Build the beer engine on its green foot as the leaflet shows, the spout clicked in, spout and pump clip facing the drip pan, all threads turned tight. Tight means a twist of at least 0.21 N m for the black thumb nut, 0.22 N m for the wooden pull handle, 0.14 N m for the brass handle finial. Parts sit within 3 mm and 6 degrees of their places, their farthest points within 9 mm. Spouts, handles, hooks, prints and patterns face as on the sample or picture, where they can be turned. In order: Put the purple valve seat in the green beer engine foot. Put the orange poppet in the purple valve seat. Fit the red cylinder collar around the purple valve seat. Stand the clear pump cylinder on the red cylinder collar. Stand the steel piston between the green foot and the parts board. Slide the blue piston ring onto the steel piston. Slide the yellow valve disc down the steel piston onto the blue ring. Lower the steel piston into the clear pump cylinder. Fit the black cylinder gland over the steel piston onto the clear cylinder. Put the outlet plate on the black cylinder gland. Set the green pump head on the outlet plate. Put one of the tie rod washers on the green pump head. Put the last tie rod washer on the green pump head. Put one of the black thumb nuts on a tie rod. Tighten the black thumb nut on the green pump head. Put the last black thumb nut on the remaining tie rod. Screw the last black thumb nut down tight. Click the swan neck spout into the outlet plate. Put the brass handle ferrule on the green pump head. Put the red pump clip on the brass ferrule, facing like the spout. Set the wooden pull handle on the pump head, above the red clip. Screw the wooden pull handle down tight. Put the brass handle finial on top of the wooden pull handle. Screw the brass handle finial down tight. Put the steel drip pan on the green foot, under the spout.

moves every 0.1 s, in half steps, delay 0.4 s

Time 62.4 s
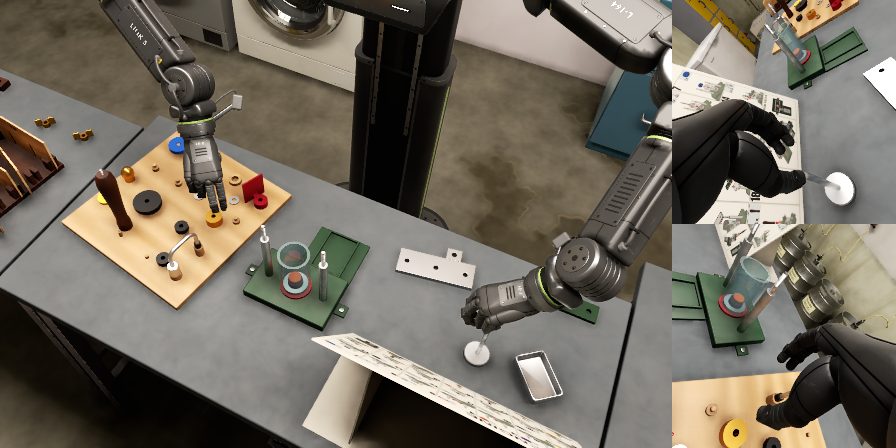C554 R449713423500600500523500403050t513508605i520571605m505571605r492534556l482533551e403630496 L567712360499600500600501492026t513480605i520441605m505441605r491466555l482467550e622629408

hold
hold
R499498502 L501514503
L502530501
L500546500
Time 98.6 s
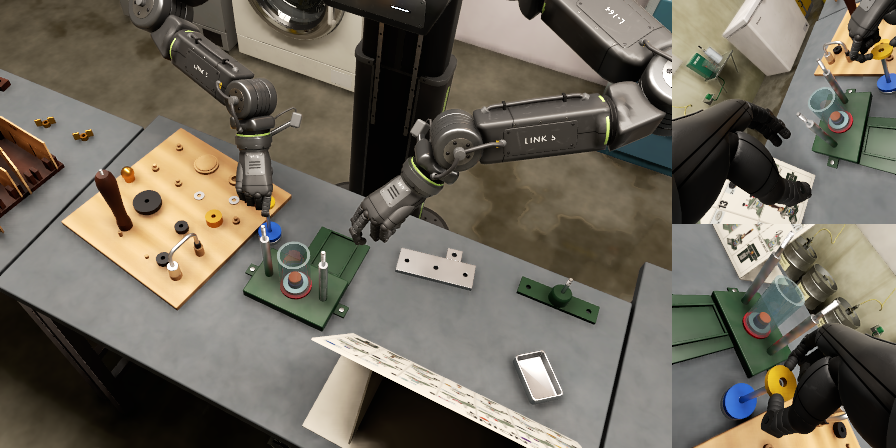C554 R472719421500600500507500400018t513517591i514556591m505538554r492535548l482534544e420670501 L522690388500600500591500540050t513492604i520429605m505429605r492466556l482467550e616630404

hold
hold
R499504502
R499510502
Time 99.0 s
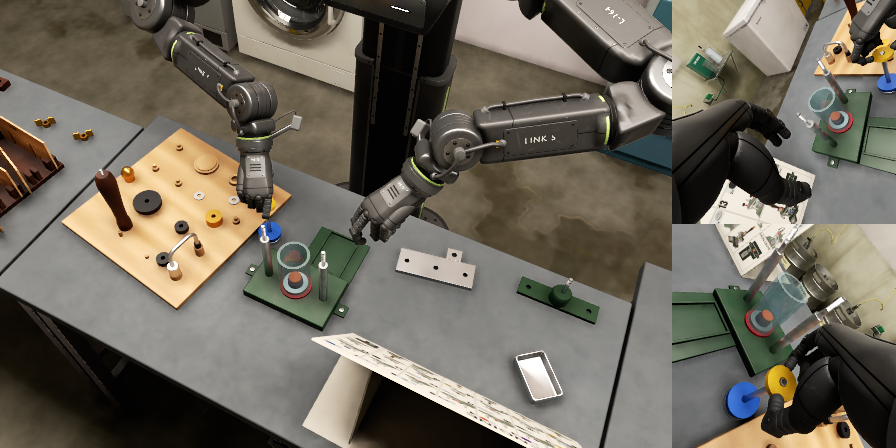C554 R472721421500600500507500400018t513517591i514556591m505538554r492535548l482534544e421671502 L522690388500600500591500540050t513492604i520429605m505429605r492466556l482467550e616630404

R499518502500500494500
R499524502500500485500
R499530502502500475500
R499532502502500467500
R499534502502500461500
R499534502500500460500
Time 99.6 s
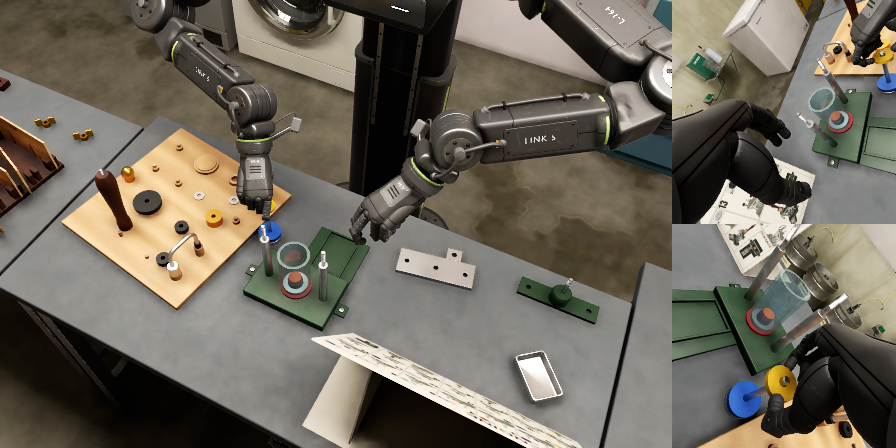C554 R472722421501600500507500400018t513517591i514556591m505538554r492535548l482534544e421671502 L522690388500600500591500540050t513492604i520429605m505429605r492466556l482467550e616630404

R497536501500502473500
R497536501500502485500
R499534502
R501532503
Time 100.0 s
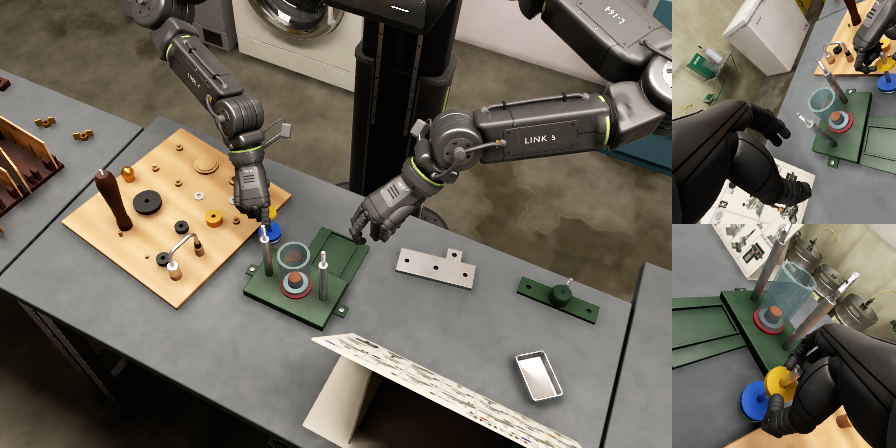C554 R473729421522598502507501400018t513517591i514556591m505538554r492535548l482534544e420670505 L522690388500600500591500540050t513492604i520429605m505429605r492466556l482467550e616630404

R501526503
R501522503
R499516502
R499512502t499502499i501496499
